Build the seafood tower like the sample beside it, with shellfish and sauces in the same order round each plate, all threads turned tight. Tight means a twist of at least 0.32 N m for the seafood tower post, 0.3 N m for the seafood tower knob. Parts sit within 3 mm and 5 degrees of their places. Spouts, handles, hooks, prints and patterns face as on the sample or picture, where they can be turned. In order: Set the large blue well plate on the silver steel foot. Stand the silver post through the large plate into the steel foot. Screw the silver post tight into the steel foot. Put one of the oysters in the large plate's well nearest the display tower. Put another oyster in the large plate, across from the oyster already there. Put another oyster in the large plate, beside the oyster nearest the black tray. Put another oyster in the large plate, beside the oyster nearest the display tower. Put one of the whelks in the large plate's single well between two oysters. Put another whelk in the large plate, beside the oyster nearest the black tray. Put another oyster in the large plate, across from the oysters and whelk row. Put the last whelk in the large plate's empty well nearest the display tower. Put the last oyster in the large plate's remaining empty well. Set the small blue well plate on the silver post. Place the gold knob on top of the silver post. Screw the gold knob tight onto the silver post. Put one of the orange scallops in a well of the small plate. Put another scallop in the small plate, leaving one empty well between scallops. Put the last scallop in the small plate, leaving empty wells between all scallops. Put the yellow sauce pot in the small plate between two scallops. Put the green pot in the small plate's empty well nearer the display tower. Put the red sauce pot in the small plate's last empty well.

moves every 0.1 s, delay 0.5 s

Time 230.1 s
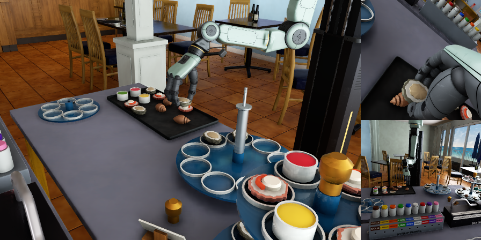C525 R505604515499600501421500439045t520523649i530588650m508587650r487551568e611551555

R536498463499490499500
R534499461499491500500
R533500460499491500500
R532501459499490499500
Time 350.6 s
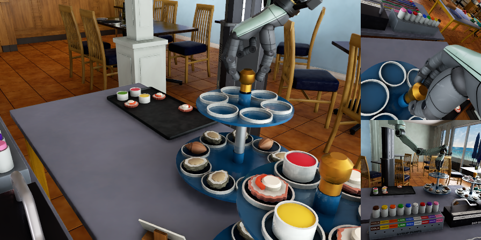C525 R541555433500600500401500516036t519526649i530582650m508582650r486551567e581518516

R500500500500462500500i501500500
R500500500500462499500
R500500500500462499500
R499500500499462499500
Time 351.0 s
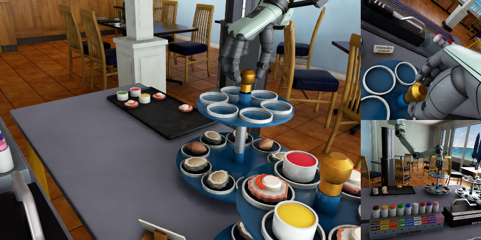C525 R541555433500600501408500460045t519524649i530587650m508588650r486550575e579531528

R500500500500462499500
R500500499500462499500
R500500499500462499500
R500500500500462499500
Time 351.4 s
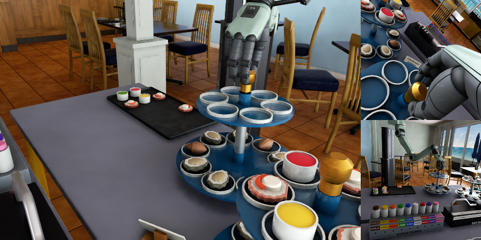C525 R542555433499600501447500415044t519524649i531587650m508587650r486549579e573537535

R500500500501461499500
R500500500501461499500
R500499500501465498500
R500499500501470498500
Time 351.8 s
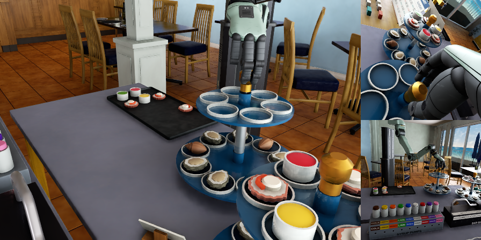C525 R542555433498600500504500400044t519524649i531587650m508587650r486549579e565535535

R500499501500473499500
R500499501500475500500
R500499500500478500500
R501499500500480500500
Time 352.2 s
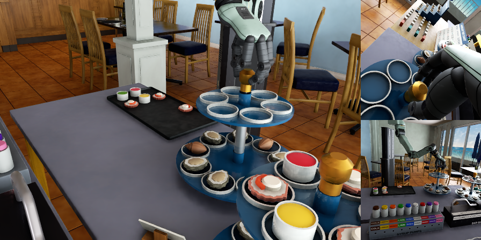C525 R541555433498600500559501419044t519524649i531587650m508587650r486549579e555524528

R500500500500485500500
R500499500
R500499500500499500500
hold
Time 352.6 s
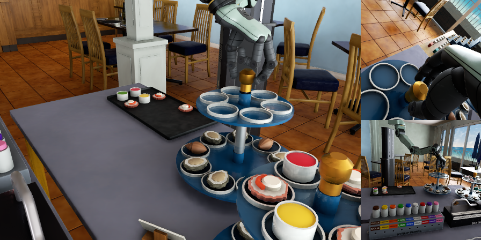C525 R541555433500600500588500452044t519524649i531587650m508587650r486549579e550509520

hold
R500501500500502500500t500503500i500496500m500497500
R500501500500503500500t500505500i500494500m500495500
R500500500500504500500t500505500
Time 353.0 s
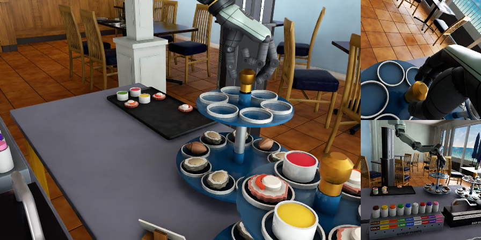C525 R542555433500600499596500472044t519524649i531587650m508587650r486549579e548497514

R500499500500507500500t500505500i500494500m500495500
R500500501500513500500t500499500i499499500m500495500
R500500500500518500500m500495500
R500500500500523500500t502514497i499492498m500495498r500500499
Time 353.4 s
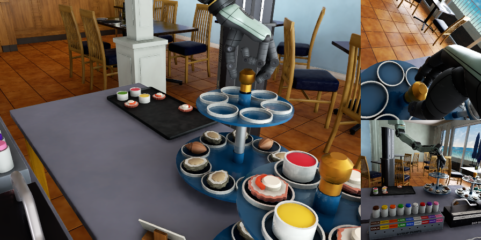C525 R542555433500600499596500471042t519525649i531586650m508587650r486549579e548498515

R500500501500527500500t504530491i498484495m500489495r500500496
R500500501500529500500t505541485i498479493m499484492
R500500500500533500500t505538486r500500496
R500500500500537500500t505538486m499483493r500500497
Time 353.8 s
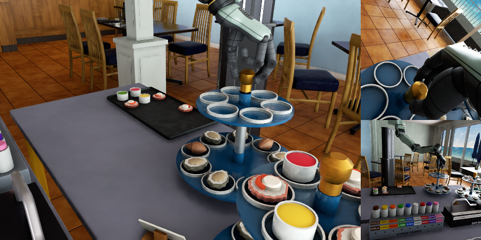C525 R542555433500600500591500459034t519528649i531582651m508582650r486549579e549505518

R500499500500538500500r500500497
R500499499500538500500r500501497
R500500499500539501500
R500500499500539501500t506538486r500501497
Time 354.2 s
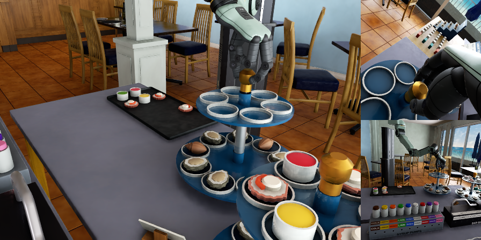C525 R542555433500600500568500427030t518531648i531580650m508580649r486549576e553521526

R500500499500539500500
R500500499500538501500r500501497
R500500499500538501500
R499500499500539501500
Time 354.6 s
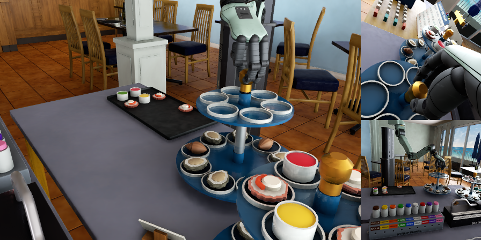C525 R542555433500600500517500401030t518531648i532580650m507580649r486549572e562533534

R499500499500539501500r500501499
R499500499501540500500
R499500499501540500500
R499500499501539501500
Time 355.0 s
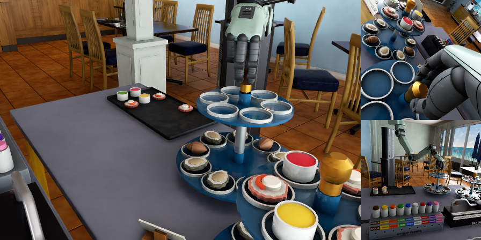C525 R542555433500600500458500409030t518531648i532580650m507580649r486550569e571537536

R499500499501538501500
R499500499501535500500
R498499499501532500500
R498499500501527500500t508538486i496480494
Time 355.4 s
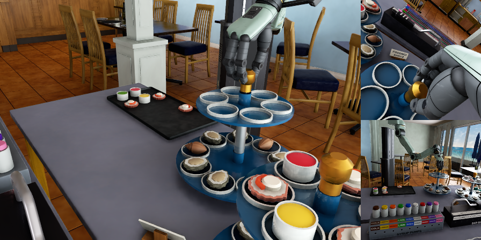C525 R542555433501600499414500449030t518531648i532580650m507580649r486551568e578533530

R498499500501522500500
R499499500501513500500
hold
hold
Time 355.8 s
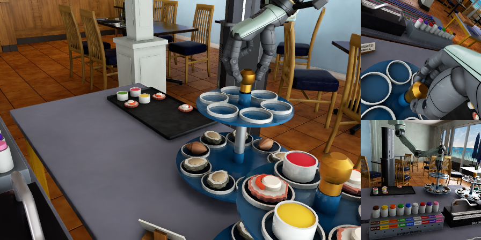C525 R542555433500600499400500504029t517531648i532580650m507580649r486552568e581521519

R499500500500500500500
hold
hold
R499500500
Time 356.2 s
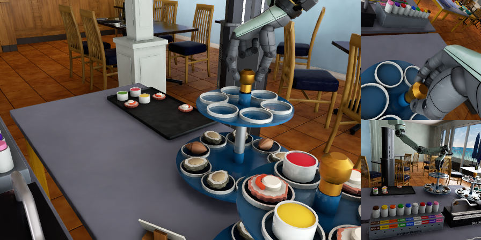C525 R542555433499600499407500536030t517531648i530580650m507580649r486552568e581510511

Rt507533489i498482494m500486494
R499500500501499500500t503514497i499492498m500494498
R498500500501497499500t500499500i500501500m500500501
R498500500501496499500m500501500
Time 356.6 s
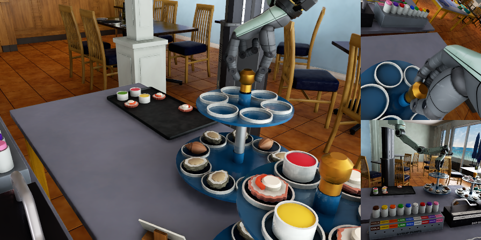C525 R542555433499600499407500537030t518531648i530580650m507579649r486552568e581510511

R499500500501496500500i500501500
R499500500501494500500t500501500i500501500m500502500
R500500500501491500500t500500499i500503500m500503500
R500500500501483500500t501496499i500506500m500507500r500499502
R500501501501475500500m501506500r500498506
R500501501500468500500t501497500r500499506
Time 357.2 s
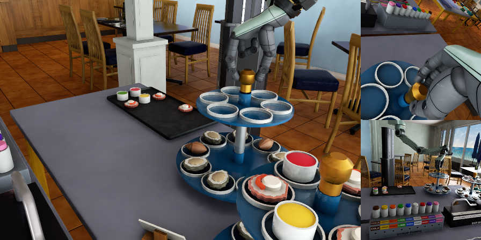C525 R541555433500600499406500533034t517527649i531581650m507580650r486552568e581511512

R500500501500463500500t501500501m501501500r500499507
R500500501500461500500t501501501r500499506
R500500500500461499500r500499505
R500501500500461499500r500499503
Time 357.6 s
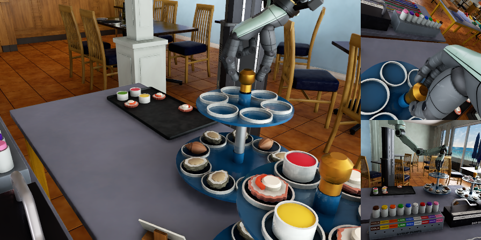C525 R541555433499600500401499513041t518525648i531586650m507585650r486551569e581516515

R500501500499461500500
R500500500500461500500
R500500500500462499500
R500500499500462499500
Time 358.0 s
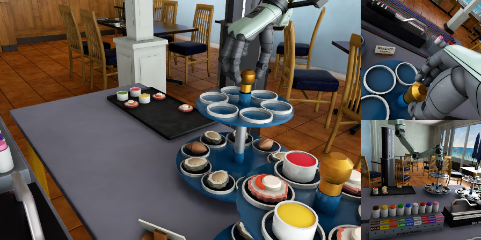C525 R541555433499600500410500457044t519524649i531587650m508588650r486549577e579530527

R500501500500462499500
R500500500500462499500
R500500500500462499500
R500500500500462498500
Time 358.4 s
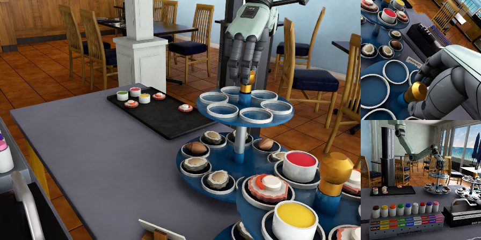C525 R542555433499600500450500413044t519524649i531587650m508588650r486548579e574537535

R500500499501461498500
R500500499501461499500
R500500500501463499500
R500499501501468499500
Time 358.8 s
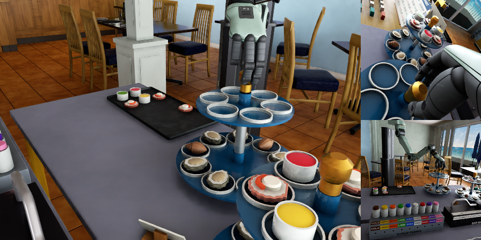C525 R542555433498600500506500400044t519524649i531587650m508588650r486548579e565535536

R500499501500473499500
R500499501500474500500
R500499500500477500500
R500499499500480500500
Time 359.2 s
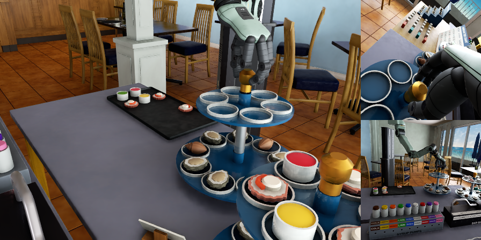C525 R542555433499600500561500421044t519524649i531587650m508588650r486548579e556525529

R500500500500483500500
R500499500500491500500
hold
hold
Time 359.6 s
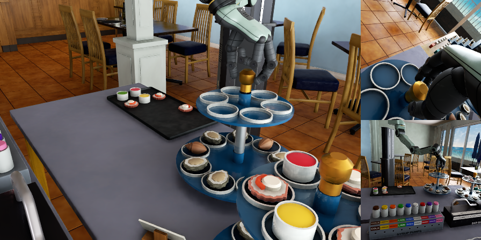C525 R542555433500600500589500454044t519524649i531587650m508588650r486548579e550511520

hold
hold
hold
R501501500
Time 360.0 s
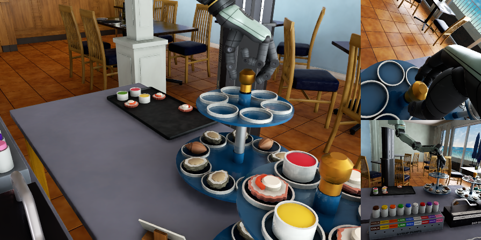C525 R542555433500600499596500472044t519524649i531587650m508588650r486548579e548497514

hold
hold
Rt500501500i500499500
R500500500500501500500t500504500i500495500m500497500
R500500500500503500500t500505500i500494500m500495500
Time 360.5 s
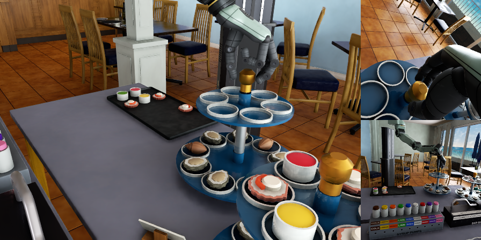C525 R542555433500600500596500472044t519524649i531587650m508588650r486548579e548497514

R500500500500505500500t500505500i500494500
R500500500500507500500t500505500i500494500m500496500
R500500501500512500500t500499500i500499500m500496501
R500500500500518500500m500496500
R500500500500523500500t501503499i500496499m501500500
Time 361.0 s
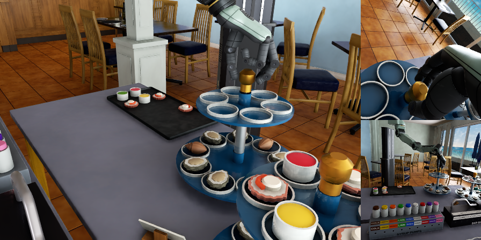C525 R542555433500600500596500471040t519527649i531585650m508586650r486548579e548498514

R500500501500527500500t502518496i499490497m500495497r500500499
R499500501500529500500t504532491i498483496m499488495r500500496
R500500500500533500500t506541485i497478493m499482492
R500500500500537500500t506539486r500500496
